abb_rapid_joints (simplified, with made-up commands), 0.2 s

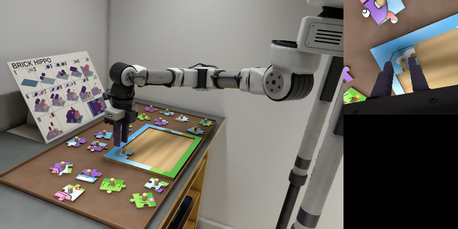R joints 40 77 -86 109 -102 98 76, 699 121 64, 0 -1 -100, -14 -99 1, 27. Torso joints 607. Base. Camera 273 839 482, 32 -88 -35, -92 -37 10
MoveAbsJ [39.6,76.6,-86.3,108.7,-101.8,98.0,76.2], v10, fine, tool0;
g_MoveTo 26.7;
Set_torso [606.7];
Set_base [0.0,0.0,0.0];

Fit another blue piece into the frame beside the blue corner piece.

MoveAbsJ [35.7,77.6,-84.9,99.2,-101.7,97.3,77.6], v300, fine, tool0;
Set_base [-0.2,0.0,0.0];
